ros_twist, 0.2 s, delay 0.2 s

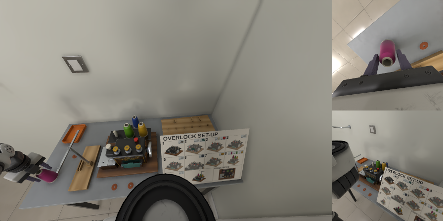R 431 616 74, -1 1 -100, 96 -26 -1, 49. Base. Camera 250 -1 714, 69 -1 -72, -1 -100 0

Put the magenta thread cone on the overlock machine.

twist: {linear: {x: -0.001, y: -0.001, z: 0.031}, angular: {x: 0.00, y: 0.00, z: 0.00}}
gripper: {position: 0.032}
cmd_vel: {linear: {x: 0.000, y: 0.000}, angular: {z: 0.00}}
